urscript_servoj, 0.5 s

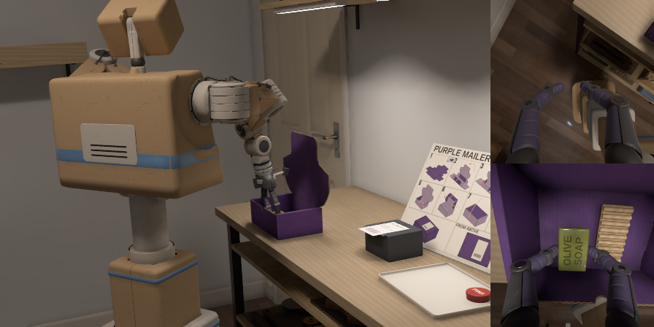R joints 89 -9 -128 56 -60 9 -74, 474 -109 878, 14 -10 -98, -59 -81 0, 40, tips 0 -28 145, 0 29 146. L joints 113 29 -116 143 -73 -19 -70, 330 228 1015, 35 0 -94, -1 -100 0, 24, tips 0 21 146, 0 -20 147. Torso joints 585. Base. Camera -1285 -1198 1458, 81 55 -19, 55 -83 -6
servoj([1.5474, -0.1593, -2.2290, 0.9726, -1.0435, 0.1540, -1.2857]) # right
rq_move(174) # right
set_thumb([0.000, -0.028, 0.145]) # right
set_index([0.000, 0.029, 0.146]) # right
servoj([1.9687, 0.5011, -2.0258, 2.4926, -1.2720, -0.3274, -1.2140]) # left
rq_move(206) # left
set_thumb([0.000, 0.021, 0.146]) # left
set_index([0.000, -0.020, 0.147]) # left
set_torso([0.585])
set_base([0.000, 0.000, 0.0000])

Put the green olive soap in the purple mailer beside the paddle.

servoj([1.4819, -0.1668, -2.2048, 0.8995, -1.0486, 0.1159, -1.3400]) # right
rq_move(204) # right
set_thumb([0.000, -0.013, 0.141]) # right
set_index([0.000, 0.007, 0.140]) # right
servoj([1.9651, 0.5002, -2.0275, 2.4903, -1.2712, -0.3309, -1.2159]) # left
rq_move(207) # left
set_thumb([0.000, 0.020, 0.146]) # left
set_base([0.000, 0.000, -0.0002])
